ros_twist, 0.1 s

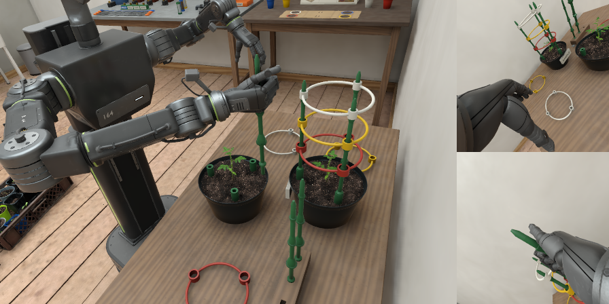R 602 97 463, -4 98 21, 100 6 -6, 0, tips 55 81 66, 18 41 61, 4 41 58, -10 38 53, -24 38 49. L 296 417 312, 0 0 -100, -100 0 0, 81, tips 13 10 103, 18 -89 104, 3 -90 105, -11 -90 102, -24 -88 86. Base. Camera 943 -407 737, -55 56 -62, 77 63 -11

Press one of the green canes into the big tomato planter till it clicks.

right_twist: {linear: {x: -0.152, y: 0.178, z: 0.011}, angular: {x: 0.00, y: 0.01, z: 0.24}}
right_gripper: {position: 0.000}
right_thumb: {thumb_x: 0.000, thumb_y: 0.000, thumb_z: 0.000}
right_index: {index_x: 0.000, index_y: 0.000, index_z: 0.000}
right_middle: {middle_x: 0.000, middle_y: 0.000, middle_z: 0.000}
right_ring: {ring_x: 0.000, ring_y: 0.000, ring_z: 0.000}
right_little: {little_x: 0.000, little_y: 0.000, little_z: 0.000}
left_twist: {linear: {x: 0.000, y: 0.000, z: 0.000}, angular: {x: 0.00, y: 0.00, z: 0.00}}
left_gripper: {position: 0.081}
left_thumb: {thumb_x: 0.000, thumb_y: 0.000, thumb_z: 0.000}
left_index: {index_x: 0.000, index_y: 0.000, index_z: 0.000}
left_middle: {middle_x: 0.000, middle_y: 0.000, middle_z: 0.000}
left_ring: {ring_x: 0.000, ring_y: 0.000, ring_z: 0.000}
left_little: {little_x: 0.000, little_y: 0.000, little_z: 0.000}
cmd_vel: {linear: {x: 0.000, y: 0.000}, angular: {z: 0.00}}
